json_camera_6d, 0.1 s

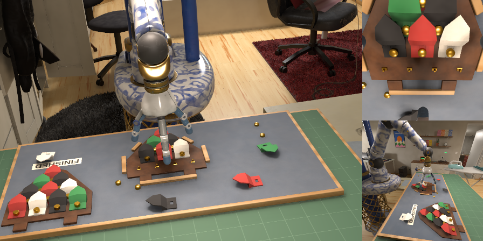R -45 53 1210, 8 87 49, 92 12 -37, 142, tips 0 -82 147, 71 42 147, -71 42 147. Base. Camera 707, -8 -87 -49
{"arm": {"position": [-0.045, 0.053, 1.210], "rotation": [0.381, -0.479, 0.791, 0.921, 0.121, -0.370], "gripper": 0.142, "thumb": [0.000, -0.082, 0.147], "index": [0.071, 0.042, 0.147], "middle": [-0.071, 0.042, 0.147]}, "base": [0.000, 0.000, 0.000]}

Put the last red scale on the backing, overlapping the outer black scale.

{"arm": {"position": [-0.042, 0.054, 1.208], "rotation": [0.365, -0.481, 0.797, 0.927, 0.113, -0.356], "gripper": 0.127, "thumb": [0.000, -0.068, 0.147], "index": [0.062, 0.036, 0.147], "middle": [-0.062, 0.036, 0.147]}, "base": [0.000, 0.000, 0.000]}
